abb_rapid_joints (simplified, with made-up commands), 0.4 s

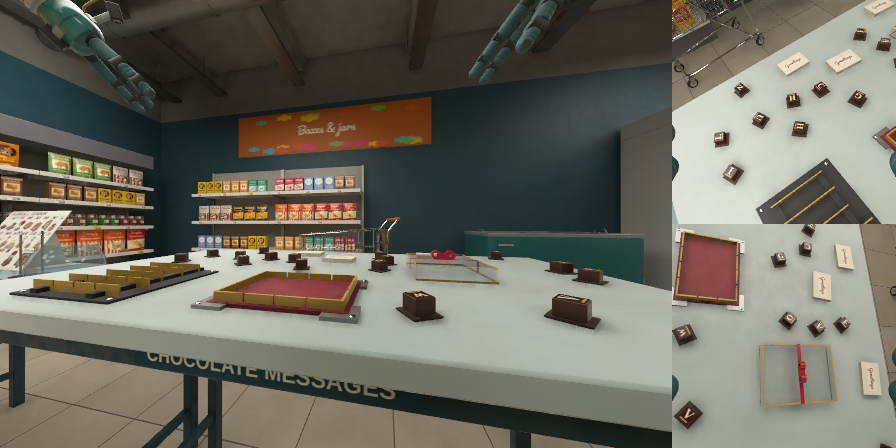R joints 141 59 -66 61 122 -90 32, 596 -89 369, 21 58 -79, 93 13 34, 126, tips 0 -75 146, 12 74 147, -12 74 147. L joints 99 126 -43 79 -53 79 -127, 465 549 364, 73 -21 -65, -44 -87 -21, 126, tips 0 75 145, 12 -74 147, -12 -74 147. Torso joints 365. Base. Head 20 0. Camera 177 31 110, 94 35 0, 35 -94 0
T_ROB_R: MoveAbsJ [141.3,59.5,-66.4,61.4,121.6,-90.5,32.2], v10, fine, tool0;
T_ROB_R: g_MoveTo 126.1;
T_ROB_R: Set_thumb [0.0,-74.9,145.6];
T_ROB_R: Set_index [11.5,73.7,146.7];
T_ROB_R: Set_middle [-11.5,73.7,146.7];
T_ROB_L: MoveAbsJ [99.3,125.8,-42.6,79.1,-52.6,78.6,-127.3], v10, fine, tool0;
T_ROB_L: g_MoveTo 126.1;
T_ROB_L: Set_thumb [0.0,75.1,145.5];
T_ROB_L: Set_index [11.5,-74.0,146.6];
T_ROB_L: Set_middle [-11.5,-74.0,146.6];
Set_torso [365.2];
Set_base [0.0,0.0,0.0];
Set_head [20.3,0.0];

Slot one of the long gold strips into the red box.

T_ROB_R: MoveAbsJ [141.3,59.4,-66.5,61.3,121.6,-90.5,32.1], v10, fine, tool0;
T_ROB_R: Set_index [11.5,73.6,146.8];
T_ROB_R: Set_middle [-11.5,73.6,146.8];
T_ROB_L: MoveAbsJ [99.0,127.0,-52.4,83.5,-48.3,80.8,-139.1], v200, fine, tool0;
T_ROB_L: g_MoveTo 101.9;
T_ROB_L: Set_thumb [0.0,59.3,145.9];
T_ROB_L: Set_index [11.5,-56.4,147.0];
T_ROB_L: Set_middle [-11.5,-56.4,147.0];
